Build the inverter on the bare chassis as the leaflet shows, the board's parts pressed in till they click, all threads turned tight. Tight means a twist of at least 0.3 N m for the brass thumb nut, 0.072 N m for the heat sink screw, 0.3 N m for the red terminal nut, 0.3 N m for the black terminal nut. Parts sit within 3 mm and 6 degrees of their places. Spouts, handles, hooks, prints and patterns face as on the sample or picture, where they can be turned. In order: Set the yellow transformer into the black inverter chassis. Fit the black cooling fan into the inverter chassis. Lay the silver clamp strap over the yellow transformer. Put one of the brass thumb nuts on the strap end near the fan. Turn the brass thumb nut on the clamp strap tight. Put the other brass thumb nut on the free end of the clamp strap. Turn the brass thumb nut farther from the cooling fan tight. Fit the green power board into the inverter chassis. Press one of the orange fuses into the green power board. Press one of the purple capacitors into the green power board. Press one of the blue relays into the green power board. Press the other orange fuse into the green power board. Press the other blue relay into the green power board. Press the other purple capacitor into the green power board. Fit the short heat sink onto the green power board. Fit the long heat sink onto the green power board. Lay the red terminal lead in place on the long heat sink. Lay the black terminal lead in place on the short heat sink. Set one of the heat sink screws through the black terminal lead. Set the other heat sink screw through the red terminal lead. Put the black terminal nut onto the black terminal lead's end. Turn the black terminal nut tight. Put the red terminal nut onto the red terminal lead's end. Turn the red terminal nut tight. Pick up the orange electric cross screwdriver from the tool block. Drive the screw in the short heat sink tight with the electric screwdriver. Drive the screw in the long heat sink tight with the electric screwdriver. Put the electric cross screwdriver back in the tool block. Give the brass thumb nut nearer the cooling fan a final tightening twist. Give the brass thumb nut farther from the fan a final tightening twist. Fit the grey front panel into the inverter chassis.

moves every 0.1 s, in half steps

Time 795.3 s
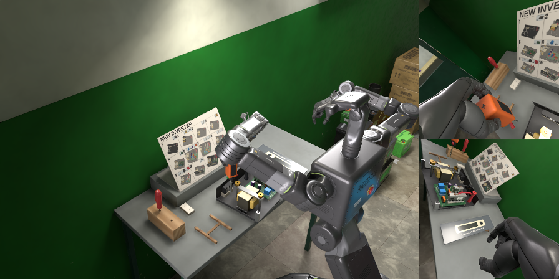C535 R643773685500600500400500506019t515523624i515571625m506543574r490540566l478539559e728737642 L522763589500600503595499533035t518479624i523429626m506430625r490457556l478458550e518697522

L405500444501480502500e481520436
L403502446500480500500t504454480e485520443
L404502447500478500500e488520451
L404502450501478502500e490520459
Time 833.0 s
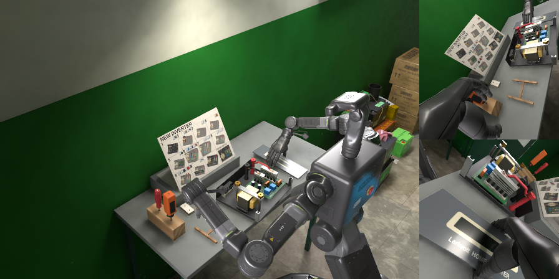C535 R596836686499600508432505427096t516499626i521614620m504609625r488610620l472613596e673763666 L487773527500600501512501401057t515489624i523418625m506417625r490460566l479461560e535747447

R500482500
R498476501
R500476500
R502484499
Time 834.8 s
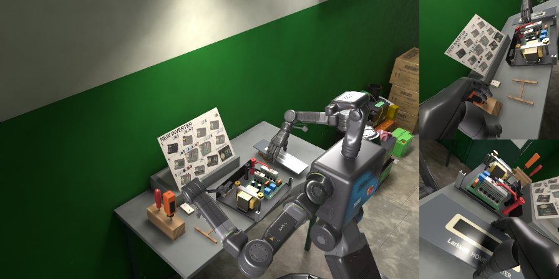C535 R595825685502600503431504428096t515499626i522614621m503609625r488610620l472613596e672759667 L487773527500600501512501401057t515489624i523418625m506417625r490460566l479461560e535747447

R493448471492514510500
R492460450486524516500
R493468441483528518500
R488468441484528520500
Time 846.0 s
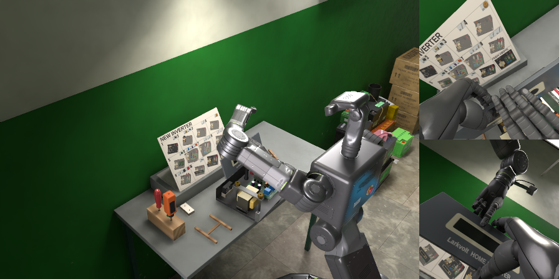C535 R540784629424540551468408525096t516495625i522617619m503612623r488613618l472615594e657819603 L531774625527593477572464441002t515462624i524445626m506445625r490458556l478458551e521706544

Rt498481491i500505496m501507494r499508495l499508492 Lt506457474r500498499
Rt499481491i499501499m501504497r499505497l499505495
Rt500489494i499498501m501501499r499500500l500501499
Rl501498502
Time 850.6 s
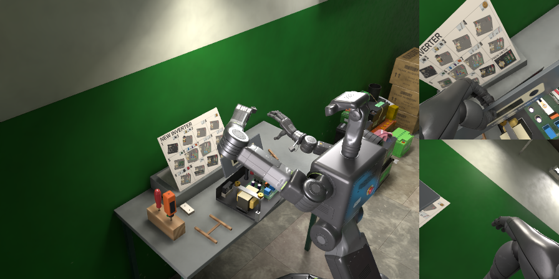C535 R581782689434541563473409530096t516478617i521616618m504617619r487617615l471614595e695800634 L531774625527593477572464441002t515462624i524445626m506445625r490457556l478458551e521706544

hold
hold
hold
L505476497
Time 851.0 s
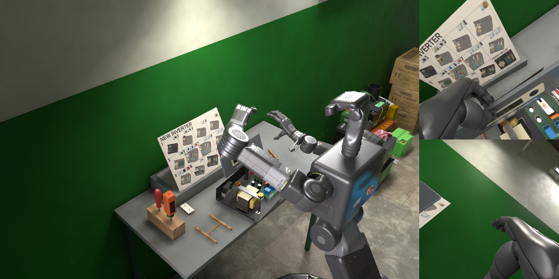C535 R581782688434541563473409530096t516478617i521616618m504617619r487617615l471614595e695800634 L531774625527593477572464441002t515462624i524445626m506445625r490457556l478458551e521706544

L515458490501500502500
L543468470509500506500
L570492446515500512500
L584506434517500515500e506460461
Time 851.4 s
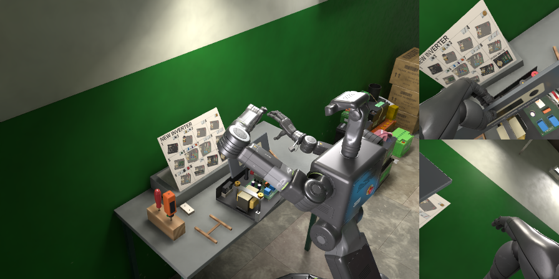C535 R581782689434541563473409530096t516478617i521616618m504617619r487617615l471614595e695800634 L539769620523596482574471439002t515462624i524445626m506445625r490457556l478458551e521701538

L586512433517500515500e513460472
L585514436516500514500e516464485
L585514436516498514500e521468499
L586518438516498514500e529470515
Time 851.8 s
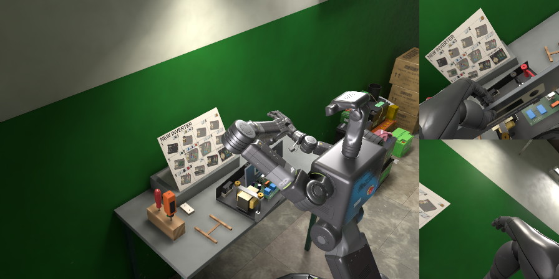C535 R581781688434540563473409530096t516478617i521616618m504617619r487617615l471614595e695800634 L559772605510599496577490437002t515462624i524445626m506445625r490457556l478458551e525693535

L583526440515500512500e536476534
L567548450514500510500e534492557
L549568461510498508500e528520577
L528584477e499570579
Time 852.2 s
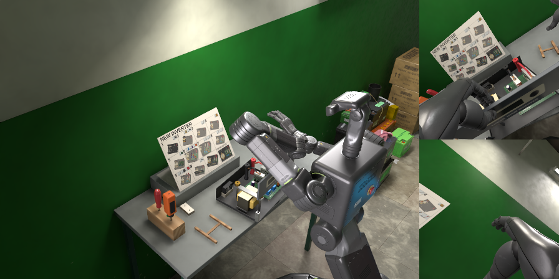C535 R581781688434540563473409530096t516478617i521616618m504617619r487617615l471614595e695800634 L573785595502600505577502437002t515462624i524445626m506445625r490457556l478458551e532691546

L510584489e471610562
L500566496502500499500e467606538
L498546497e475580521
L499522498e489540509
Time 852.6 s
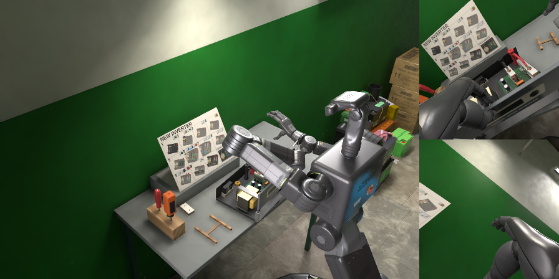C535 R580782688434541563473409530096t516478617i521616618m504617619r487617615l471614595e695800634 L573798595502600505577502437002t515462624i524445626m506445625r490457556l478458551e526712556

L501504497e497514502
hold
hold
hold
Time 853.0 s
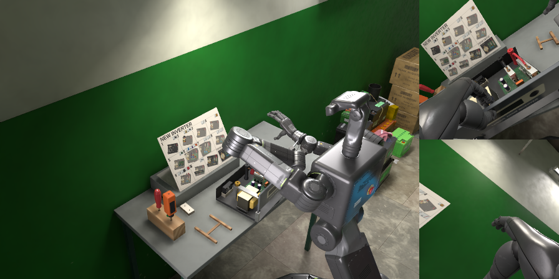C535 R581782688434540563473409530096t516478617i521616618m504617619r487617615l471614595e695800634 L573798595502600505577502437002t515462624i524445626m506445625r490457556l478458551e525714556

hold
L496498498
L495498496
hold
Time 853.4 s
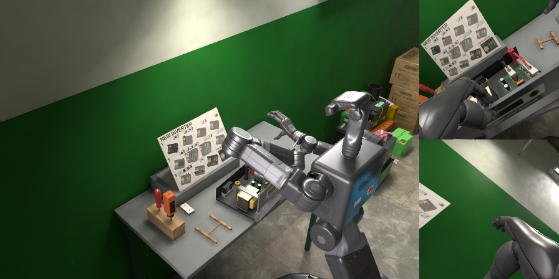C535 R581782688434541563473409530096t516478617i521616618m504617619r487617615l471614595e695800634 L573798595502600505577502437002t515462624i524445626m506445625r490457556l478458551e525714556

hold
L499498498
hold
L499500498
L499506498503498501500e502518506
L500508500e500524507
Le497516502
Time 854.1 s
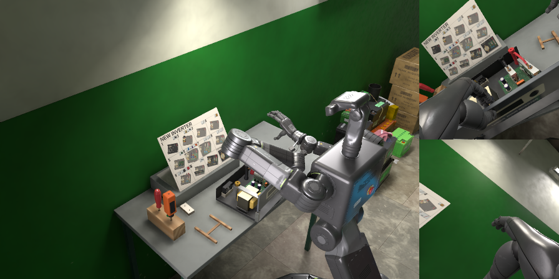C535 R581782688434541563473409530096t516478617i521616618m504617619r487617615l471614595e695800634 L573800595502600506578503438002t515462624i524445626m506445625r490457556l478458551e525716557

hold
hold
Lt505458474m498520488
L500500496
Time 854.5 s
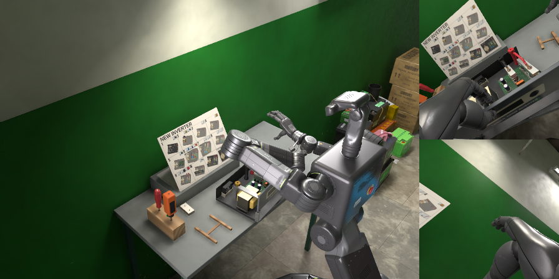C535 R581782688434541563473409530096t516478617i521616618m504617619r487617615l471614595e695800634 L573800595502600506578503437002t515462624i524445626m506445625r490457556l478458551e524717557

L500502496e497514499
L500506496e496526500
L500506496e492528498
L499506498e494524499
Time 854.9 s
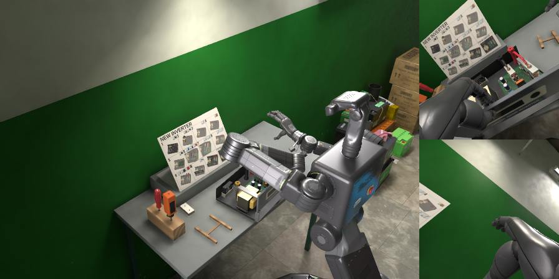C535 R581781688434540563473409530096t516478617i521616618m504617619r487617615l471614595e695800634 L573801595501600506578503437002t514462624i524445626m507445625r490457556l478458551e523721556

L499510498
L499512498500500500500
hold
hold
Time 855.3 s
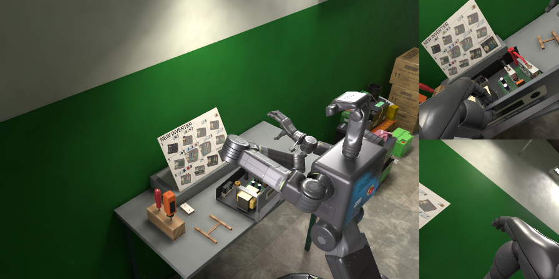C535 R581781688434540563473409530096t516478617i521616618m504617619r487617615l471614595e695800634 L573801595501600507578504438002t514462624i524445626m507445625r490457556l478458551e523722556

L500510496500498500500
L500508496501496502500
L501506497501496502500
L501504497501496502500
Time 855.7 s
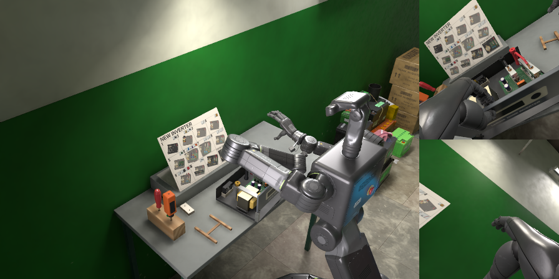C535 R581782688434540563473409530096t516478617i521616618m504617619r487617615l471614595e695800634 L573801595500600508579505439002t514462624i524445626m507444625r490457556l478458551e523723558

Lt507459475m498521487
hold
hold
L500502496500498500500
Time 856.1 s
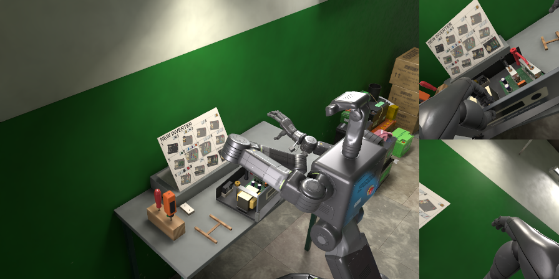C535 R581781688434540563473409530096t516478617i521616618m504617619r487617615l471614595e695800634 L573801595499600509580506440002t514462624i524445626m505444625r490457556l478458551e524723558

L500502496500496500500
L498500497500494500500
L498498497501494502500
hold
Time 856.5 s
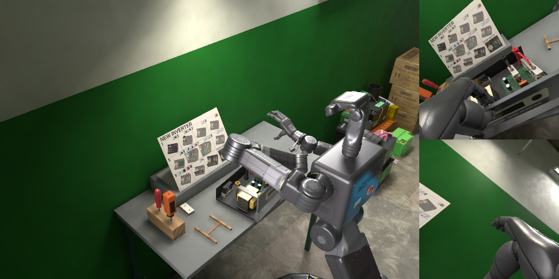C535 R581782688434541563473409530096t516478617i521616618m504617619r487617615l471614595e695800634 L573801595498600509582507443002t514462624i524446626m505444625r490457556l478458551e525723559

hold
L499498498502500499500
hold
L501496497
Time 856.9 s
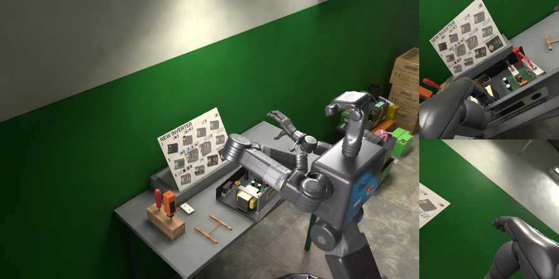C535 R581781688434541563473409530096t516478617i521616618m504617619r487617615l471614595e695800634 L573801595498600509582507443002t514462624i524446626m505444625r490457556l478458551e525724559

hold
hold
L500496500
L501494502500502500500
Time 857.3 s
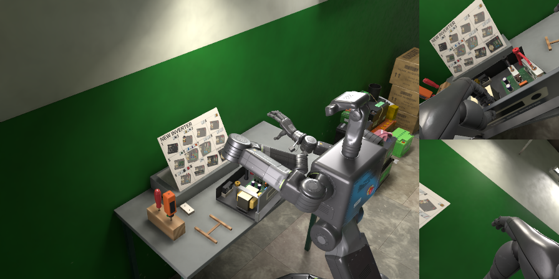C535 R581782688434540563473409530096t516478617i521616618m504617619r487617615l471614595e695800634 L573800595498600509582507443002t514462624i524446626m505444625r490457556l478458551e525723560

L500500500
L499506498500500500500
L499508498
L499506498
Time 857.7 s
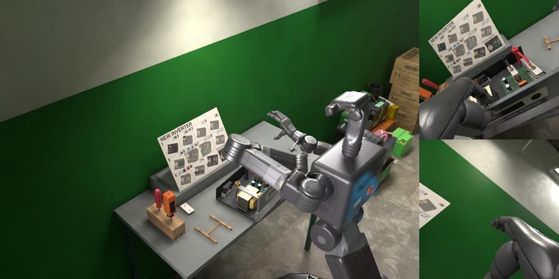C535 R581782688434541563473409530096t516478617i521616618m504617619r487617615l471614595e695800634 L573802595498600509582507443002t514462624i524446626m505444625r490457556l478458551e525724560

L501504497
hold
hold
hold
hold
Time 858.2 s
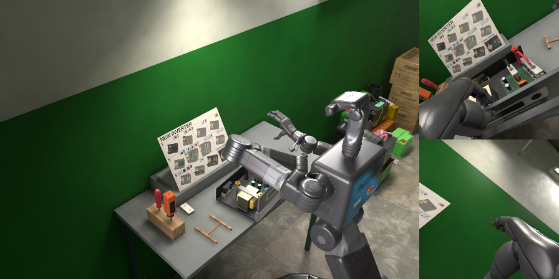C535 R581782688434541563473409530096t516478617i521616618m504617619r487617615l471614595e695800634 L573802595498600509582507443002t514462624i524446626m505444625r490457556l478458551e525725560

L498520497
L498542497
L498550497e501550509
L498544497e498558501
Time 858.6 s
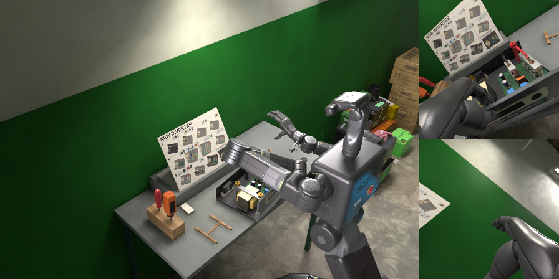C535 R581782688434541563473409530096t516478617i521616618m504617619r487617615l471614595e695800634 L573810595498600509582507443002t514462624i524446626m505444625r490457556l478458551e525731562

L498536497e496548498
L498524497t508459476
L499510498
L501502497501500502500
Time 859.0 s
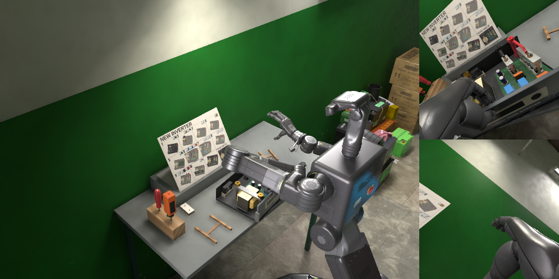C535 R581781688434540563473409530096t516478617i521616618m504617619r487617615l471614595e695800634 L573815595498600509582507443002t514462624i524446626m505444625r490457556l478458551e525738561

hold
hold
L499498498
hold
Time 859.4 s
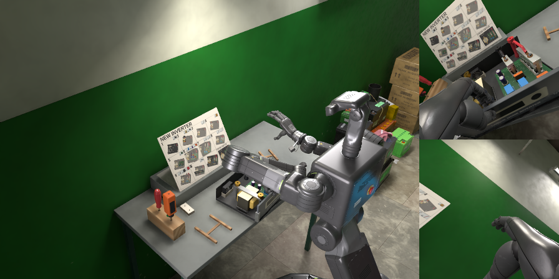C535 R581782688434540563473409530096t516478617i521616618m504617619r487617615l471614595e695800634 L573815595497600509582508443002t514462624i524446626m505444625r490457556l478458551e525738562

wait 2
L499500498t507464481i495522490m499519489
Lt503484494i498509496m500508496
L499502498t500501500i500499500m499500500
L499504498i500499500m499499500
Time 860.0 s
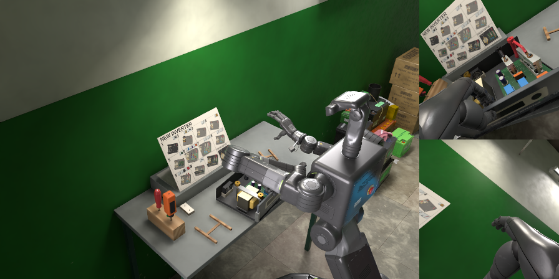C535 R581781688434540563473409530096t516478617i521616618m504617619r487617615l471614595e695800634 L573815595497600509582508443004t514463624i524445626m506444625r490457556l478458551e525738562

Lt500501500i500498500m499498500
Lt500501500i500498500m500498500
Lt500503500i500495500m500496500
Lt501506500i500493500m500493500r500501502l500501501
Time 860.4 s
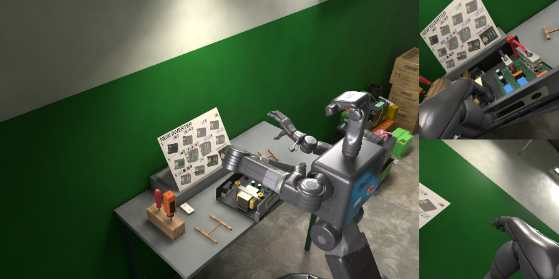C535 R581782688434541563473409530096t516478617i521616618m504617619r487617615l471614595e695800634 L573816595497600509582508443008t514465624i524442626m505441625r490457556l478458551e525738562

Li500495499m501495500r500502506l501502505
Lt501503500m501498500r500502504l500502504
Lr500502507l501502504
Ll501502503
